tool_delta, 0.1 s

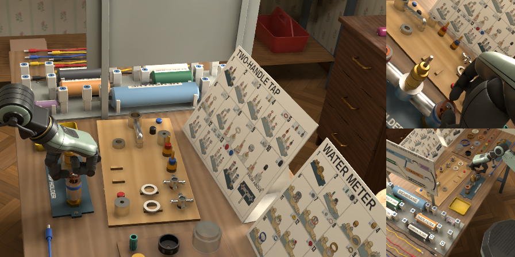R -202 842 1035, 0 100 -1, 89 0 46, 10, tips 22 35 129, 24 74 131, 8 53 82, -13 50 72. Base. Camera 929, 5 55 83, 100 -9 0

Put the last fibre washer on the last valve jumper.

R499499504500500500496t500502499i500497499m500500500r500500500 B500500500
